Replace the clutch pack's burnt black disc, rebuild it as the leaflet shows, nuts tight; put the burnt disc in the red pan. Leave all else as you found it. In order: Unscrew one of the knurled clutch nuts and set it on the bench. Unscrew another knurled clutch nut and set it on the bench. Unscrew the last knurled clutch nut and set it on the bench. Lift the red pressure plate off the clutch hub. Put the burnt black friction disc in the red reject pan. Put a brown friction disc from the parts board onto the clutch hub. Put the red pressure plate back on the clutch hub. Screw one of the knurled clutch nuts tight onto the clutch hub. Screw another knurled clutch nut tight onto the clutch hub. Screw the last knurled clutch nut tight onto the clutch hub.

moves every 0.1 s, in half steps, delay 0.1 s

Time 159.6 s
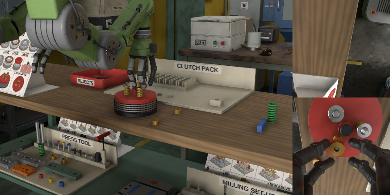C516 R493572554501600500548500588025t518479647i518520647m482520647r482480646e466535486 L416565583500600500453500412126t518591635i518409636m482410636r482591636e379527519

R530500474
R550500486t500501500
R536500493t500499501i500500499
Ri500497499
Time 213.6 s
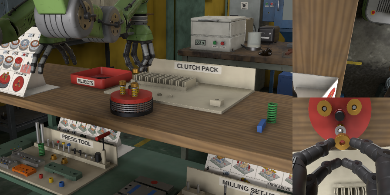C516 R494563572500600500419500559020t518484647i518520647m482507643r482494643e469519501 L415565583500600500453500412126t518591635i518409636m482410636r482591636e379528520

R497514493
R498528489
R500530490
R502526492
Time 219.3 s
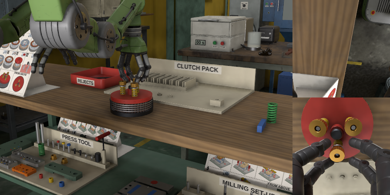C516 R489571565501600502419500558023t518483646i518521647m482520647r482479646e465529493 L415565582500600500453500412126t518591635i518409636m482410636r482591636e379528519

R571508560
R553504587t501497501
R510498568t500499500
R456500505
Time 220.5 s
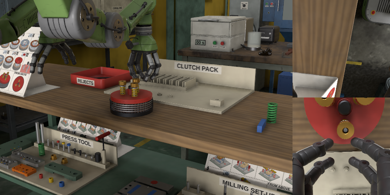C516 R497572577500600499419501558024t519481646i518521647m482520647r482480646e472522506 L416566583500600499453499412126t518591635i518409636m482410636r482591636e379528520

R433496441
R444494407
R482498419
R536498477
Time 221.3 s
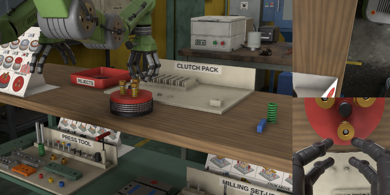C516 R498572577500600499419501558025t519480647i518521647m482520647r482480646e472522506 L416566583500600499453499412126t518591635i518409636m482410636r482591636e379528520

R435496450e461534451 Le500502500
R440494408
R479498414
R529498467t501506498
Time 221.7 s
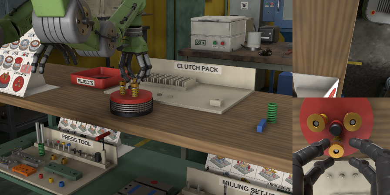C516 R489572565501600501419500558024t518481647i518521647m482520647r482479647e465530494 L415565583500600500453500412126t518591635i518409636m482410636r482591636e379528519

R565504542t501499500
R564504583t501495501
R524498579
R471500529
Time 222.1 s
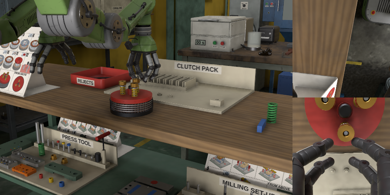C516 R498572577500600499419501558025t519480647i518521647m482520647r482480646e472522505 L415566583500600499453500412126t518591635i518409636m482410636r482591636e379528520

R438498456
R437494409
R477496414
R525496460t501507499
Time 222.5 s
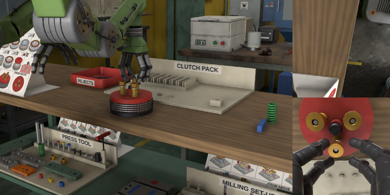C516 R489572566501600501419500558025t518480646i518521647m482520647r482479647e465530494 L415565583500600500453500412126t518591635i518409636m482410636r482591636e379528519

R564504536t501500500
R567506581t501495502
R528498581
R477500534
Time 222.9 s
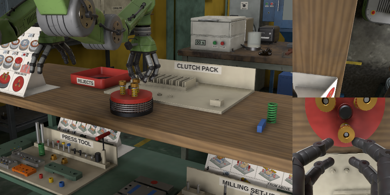C516 R498572577500600499419501558025t519480647i518521647m482520647r482480646e472522505 L415566583500600500453500412126t518591635i518409636m482410636r482591636e379528520

R438498463
R435494411
R473496413t500501499
R515498450t500507498
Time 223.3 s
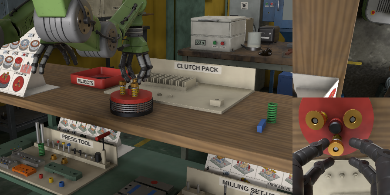C516 R489572566501600501419500558024t518480647i518520647m482520647r482479647e465531494 L415565583500600500453500412126t518591635i518409636m482410636r482591636e379528519

R531502510
R524506542t501494502
R512500539
hold
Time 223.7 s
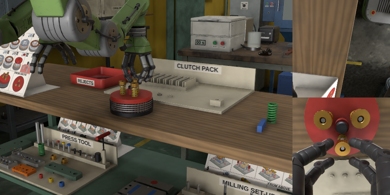C516 R493573571500600499419500558024t518480647i518520647m482520647r482480646e468527499 L415566583500600499453500412126t518591635i518409636m482410636r482591636e379528520

R500496498
hold
hold
R506498501
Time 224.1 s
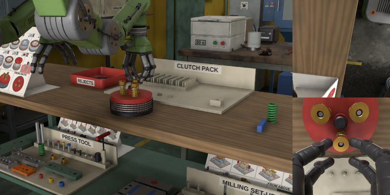C516 R493572570500600500419500558025t518479647i518520647m482520647r482480646e468527499 L415565583500600500453500412126t518591635i518409636m482410636r482591636e379528520

R531500519
R548502537
R522500541
R476498526
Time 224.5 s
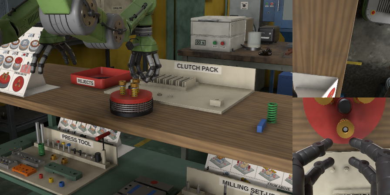C516 R499573577500600499419500558025t518479647i518520647m482520647r482480646e472522505 L416565583500600500453500412126t518591635i518409636m482410636r482591636e379528520

R438496473
R429496420
R465498411
R510500441t501509498
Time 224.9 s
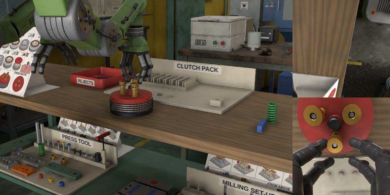C516 R489573569501600500419500558029t518475648i518520647m482520647r482480646e467528499 L416566583500600499453499412126t518591635i518409636m482410636r482591636e379528520

R556498514
R571504572t501497501
R537500585t501498501
R493500554i500492498
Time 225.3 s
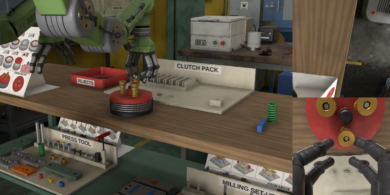C516 R498573576500600499419501558025t519481647i518522647m482520647r482480646e472523505 L415565583500600500453500412126t518591635i518409636m482410636r482591636e379528520

R446500483t500499500i500498499
R429494420
R458494407
R501498435t501508498
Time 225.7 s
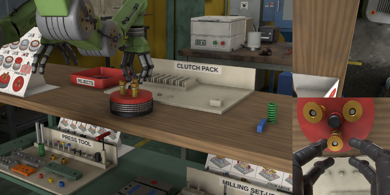C516 R489573569500600500419500558029t518475648i518520646m482520647r482480646e467528499 L416566583500600499453499412126t518591635i518409636m482410636r482591636e379528520

R552498507
R573506570t501496501e546442575
R545502587e533436578
R498498559i500493499
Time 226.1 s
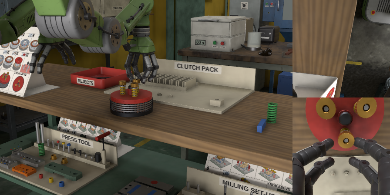C516 R498573576500600499419501558026t518480646i518522647m482520647r482480646e472523505 L415565583500600500453500412126t518591635i518409636m482410636r482591636e379529520

R449498489
R428494426
R455496405
R497500428t501508498
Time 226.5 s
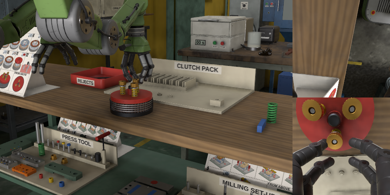C516 R488573567501600500419500558027t518477647i518520647m482520647r482480646e465530495 L416565583500600500453500412126t518591635i518409636m482410636r482591636e379528520

R549498500
R572508566t501497501
R549502586
R505498564
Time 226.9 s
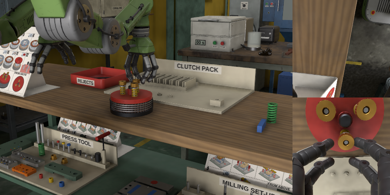C516 R498573575500600499419501558026t518481646i518522647m482520647r482480646e472523504 L415565583500600500453500412126t518591635i518409636m482410636r482591636e379529520

R453500498
R429494430
R450496406
R490500422
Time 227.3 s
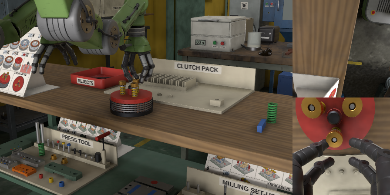C516 R489573568501600500419500558027t518477647i518520647m482520647r482480646e466530496 L416565583500600499453500412126t518591635i518409636m482410636r482591636e379528520

R527498479
R528506530
R519504545t501494502
R508498528t500498501
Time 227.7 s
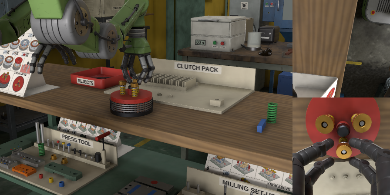C516 R492573569500600500419500558023t518481646i518520647m482521647r482480646e467530497 L415565583500600500453500412126t518591635i518409636m482410636r482591636e379529520

hold
Rt500501500
hold
hold
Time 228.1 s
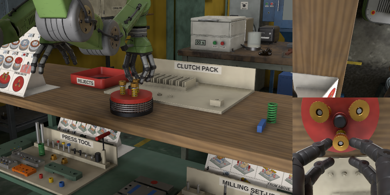C516 R493573571500600500419500558025t518479647i518520647m482520647r482480646e468528500 L415565583500600500453500412126t518591635i518409636m482410636r482591636e379528520

Rt500504500i500496500m500497500r500503500
Rt500506500i500495500m500495500r500505500
R500500498t500501499i500499500
Rm500495500r500505500
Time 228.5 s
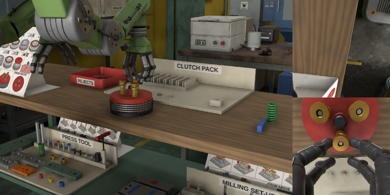C516 R493573571500600500419500558023t519481648i518519647m482517647r482483646e468528500 L415565583500600499453500412126t518591635i518409636m482410636r482591636e379528520

Rt500500499i500500499m500495500r500505500
Rm500495500r500505500
Rt500518493i500474489m500477489r500522489
Rt500533482i500455472m500460471r500540471
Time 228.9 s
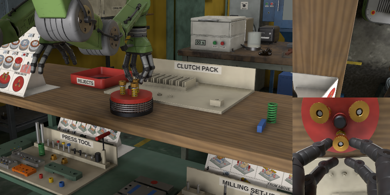C516 R493573571500600500419500558022t519481647i518519646m482508645r482491645e468528500 L415565583500600500453500412126t518591635i518409636m482410636r482591636e379528520

Rt500541472i500446457m500455458r500545458
Rm500459462r500541463
Rt500540473m500459463r500541464
Rt500539474
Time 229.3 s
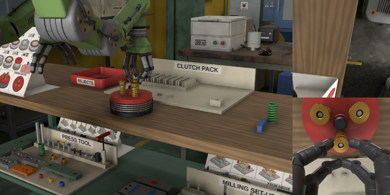C516 R493573570500600500419500558018t519483645i518517646m482504642r482495642e468528500 L415565583500600500453500412126t518591635i518409636m482410636r482591636e379528520

R500496500500504500500
R502496498500516500500
R505496497500530500500
R505496495500538500500
R505496495500538498500
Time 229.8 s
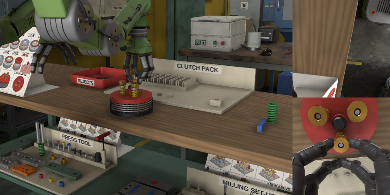C516 R493573570500600499427500568018t519483645i518517646m482504642r482495642e469529499 L415565583500600500453500412126t518591635i518409636m482410636r482591636e379528520

R504496493500538500500
R504496493500538500500
R504496493500540500500
R502496492500536500500
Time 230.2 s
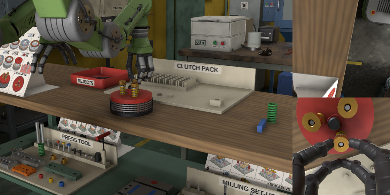C516 R494573569500600500447500585018t518483645i518517646m482504642r482495642e469530499 L415565583500600500453500412126t518591635i518409636m482410636r482591636e379528520

R501496494500522500500
hold
hold
hold
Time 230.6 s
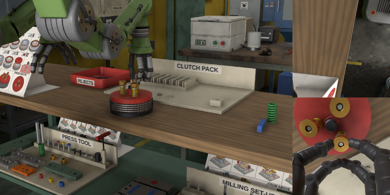C516 R494573569500600500458500591018t518483645i518517646m482504642r482495642e469530499 L415565583500600500453500412126t518591635i518409636m482410636r482591636e379528520

hold
hold
R500494498
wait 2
R501494494500518500500
R502492492502536498500
R502492492502542498500
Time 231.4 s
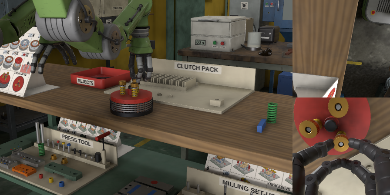C516 R495573569500600500469500595018t518483645i518517646m482504642r482495642e469531498 L415565583500600499453500412126t518591635i518409636m482410636r482591636e379528520

R500494492500540500500
R499494494500528502500
hold
hold
